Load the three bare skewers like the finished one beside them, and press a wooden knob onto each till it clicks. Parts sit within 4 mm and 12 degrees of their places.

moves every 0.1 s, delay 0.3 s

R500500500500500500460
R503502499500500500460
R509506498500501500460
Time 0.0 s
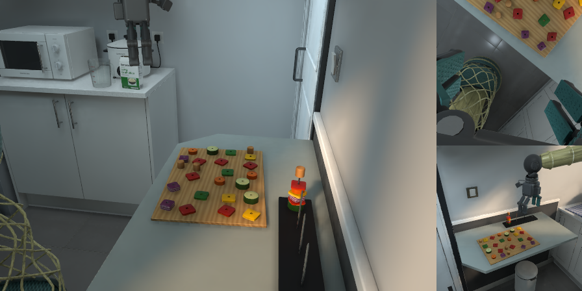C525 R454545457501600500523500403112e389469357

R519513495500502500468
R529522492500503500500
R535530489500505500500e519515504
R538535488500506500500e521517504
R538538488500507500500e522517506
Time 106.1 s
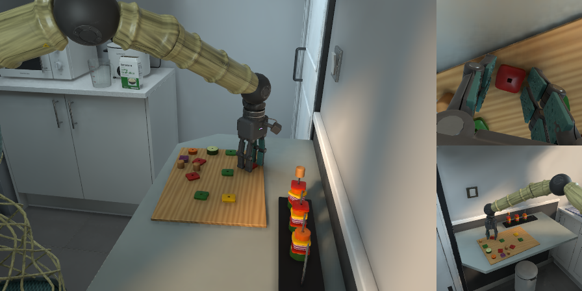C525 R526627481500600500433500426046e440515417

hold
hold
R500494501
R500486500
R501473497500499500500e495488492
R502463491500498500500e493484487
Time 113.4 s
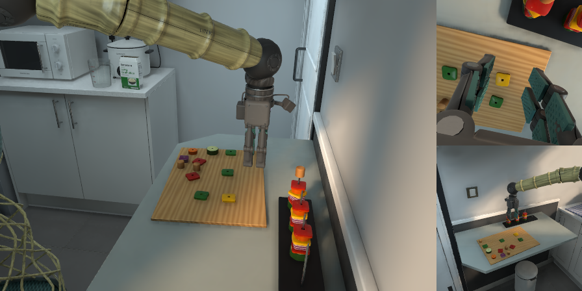C525 R524597434500600500485500401049e426502377

R481515548e508499526
R481516549e508500528
R481516548e508501529
R481516548e508502530
R480515549e507502532
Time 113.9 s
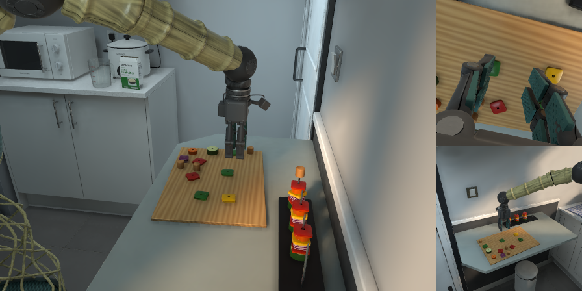C525 R513606464500600500485500401049e430501390

R480514549e507503534
R482512546e506503532
R483511541e505504530
R488508529500500500500e503503522
R493504518e502502514
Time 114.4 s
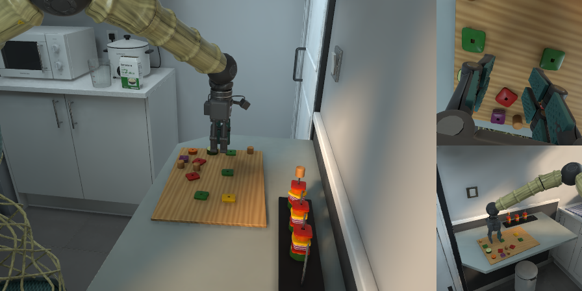C525 R502615490500600500485500401049e434501408

R497501508e501501506
hold
hold
hold
R500503501
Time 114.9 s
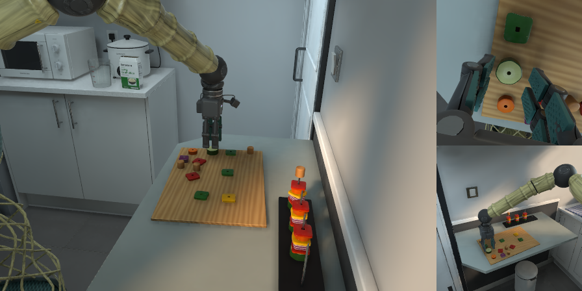C525 R496619504500600500485500401049e435503419

R500507500
R500511500
R500513500
R500511500
R500507500
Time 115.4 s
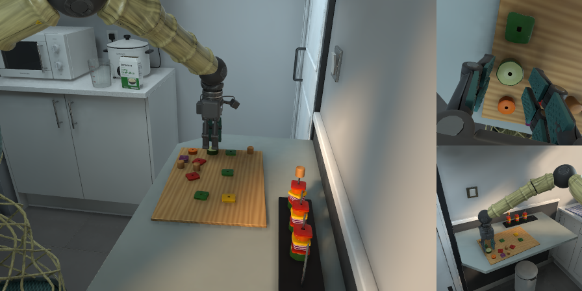C525 R496620504500600500485500401049e436503419

R500503500
hold
R500500500500500500485
hold
hold
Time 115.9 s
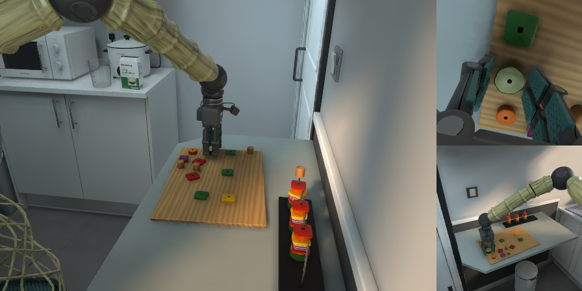C525 R496625504500600500485500401049e437506421

hold
hold
hold
R500492500
R500484499e497494494
